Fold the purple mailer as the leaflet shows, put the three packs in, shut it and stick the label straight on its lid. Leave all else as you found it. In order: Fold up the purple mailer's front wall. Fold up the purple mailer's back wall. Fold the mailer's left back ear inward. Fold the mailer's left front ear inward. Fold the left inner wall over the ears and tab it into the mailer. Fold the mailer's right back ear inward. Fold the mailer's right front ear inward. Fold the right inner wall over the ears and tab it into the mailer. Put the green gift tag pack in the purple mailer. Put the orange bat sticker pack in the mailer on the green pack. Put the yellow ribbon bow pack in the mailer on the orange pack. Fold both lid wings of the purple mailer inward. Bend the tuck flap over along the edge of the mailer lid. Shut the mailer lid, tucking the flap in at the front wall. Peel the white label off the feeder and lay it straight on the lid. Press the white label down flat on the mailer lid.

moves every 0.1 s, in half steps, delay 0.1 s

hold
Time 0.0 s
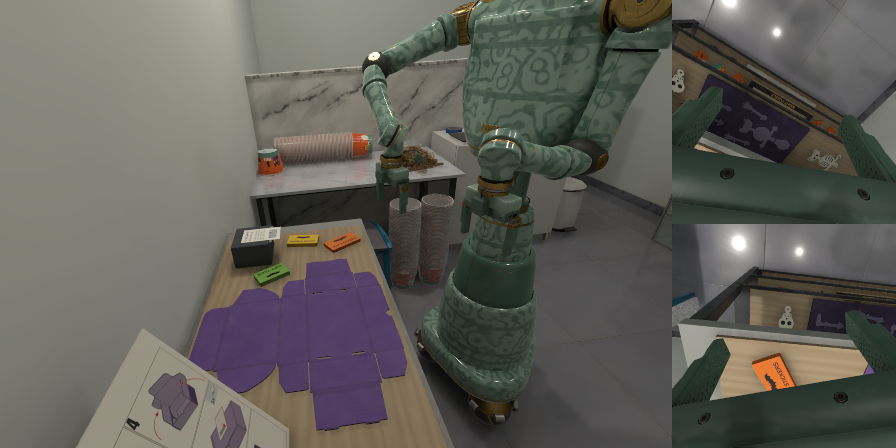C528 R538609479500600501544500410110e533513538 L583604410500600499544499410110e648564439

Le503500492
Le507500482
hold
hold
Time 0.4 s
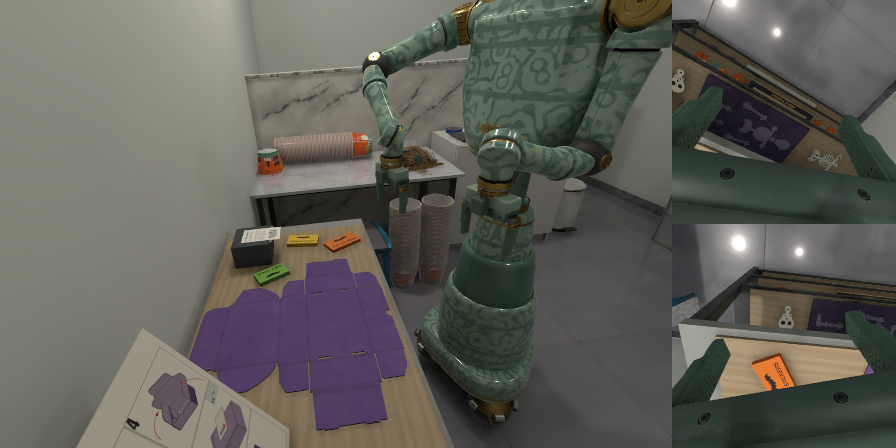C528 R538609479500600501544500410110e533513538 L583604410500600499544499410110e649564437

L501498501
hold
hold
hold
B501502500
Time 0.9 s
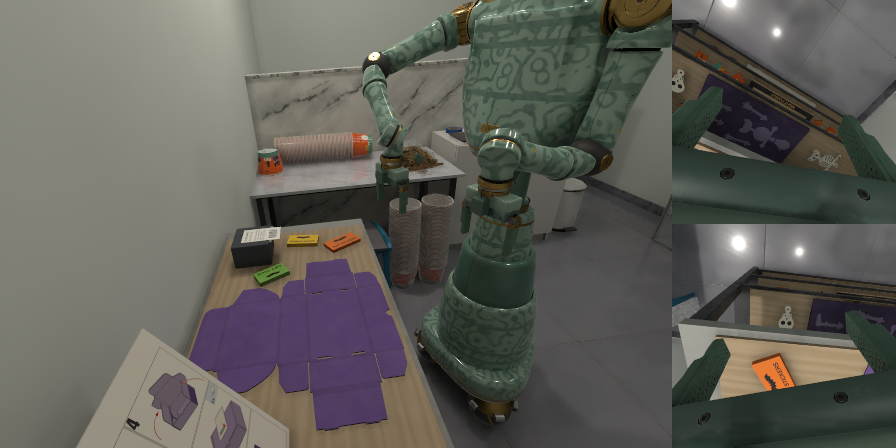C528 R538609479500600501544500410110e533513538 L583604410500600499544499410110e649564437

B505507498
B511513496
B516519495
R499500496 B521525494
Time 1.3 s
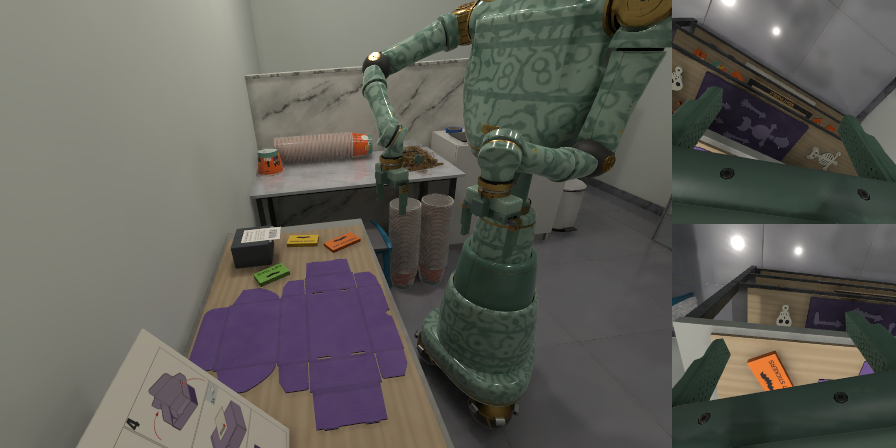C528 R537609474500600500543500410110e532513533 L581604405500600499544499410110e647564431

B524530492
B527533491
B528535491
B529535491
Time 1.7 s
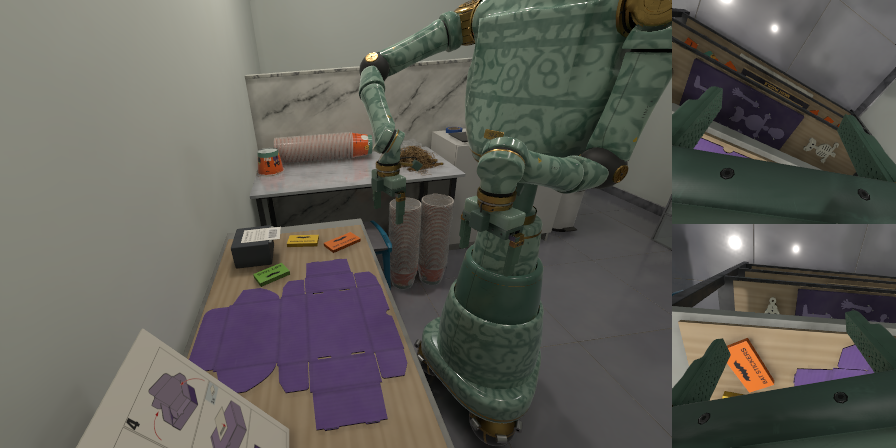C528 R532609459500600501541500409110e529513518 L575604389500600499541499409110e641564414

B528534491
B526532492
B524529492
B520525493
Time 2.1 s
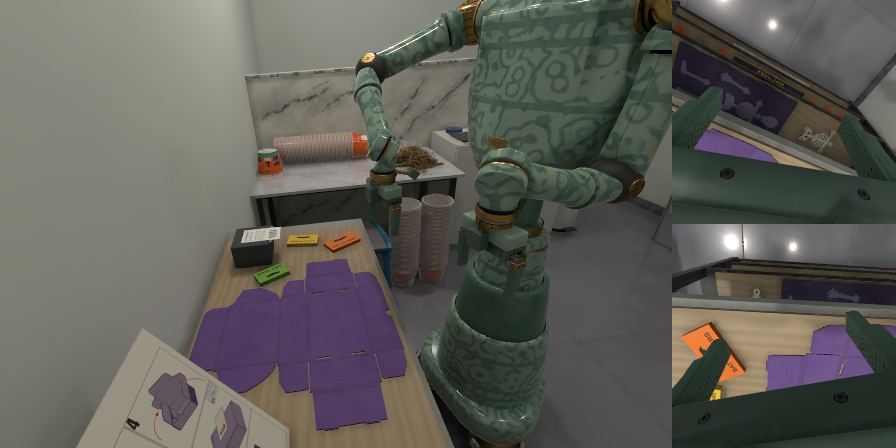C528 R527609445500600501538501408110e526513504 L568604373500600499539499408110e635564396

B515519495
B510513497
hold
hold
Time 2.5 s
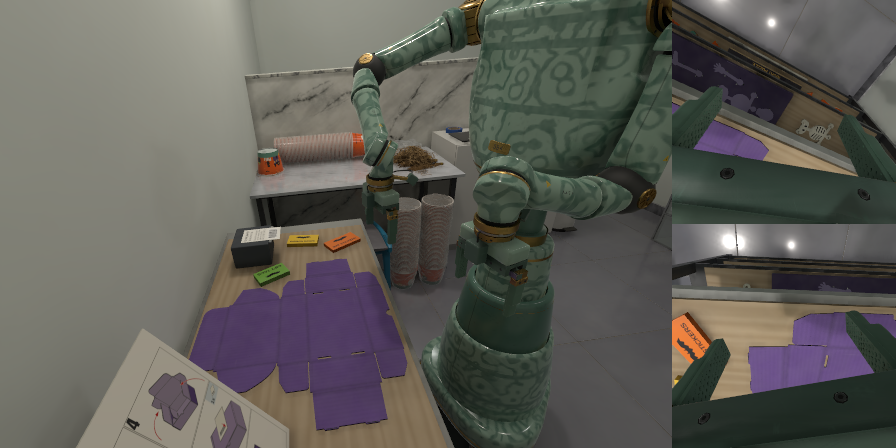C528 R525609438500600501537501407110e524513498 L565604366500600500538500407110e632564389

hold
hold
hold
hold
